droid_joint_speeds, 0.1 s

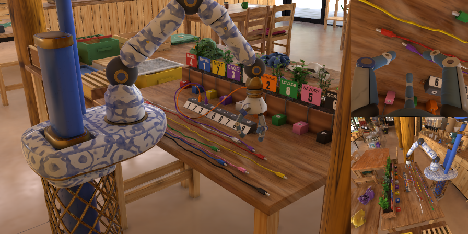R joints 30 40 -5 104 3 35 -115, 445 -270 881, 0 -3 -100, 19 98 -3, 65, tips 0 -41 147, 35 20 146, -35 20 146. Torso joints 577. Base. Camera -537 -1203 1505, 52 77 -38, 82 -57 -4

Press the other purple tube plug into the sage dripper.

[-0.01, 0.00, 0.00, 0.00, 0.00, 0.00, 0.01, 0.54, 0.000, 0.000, 0.000, 0.000, 0.000, 0.000, 0.000, 0.000, 0.000, 0.000, 0.000, 0.000, 0.00]
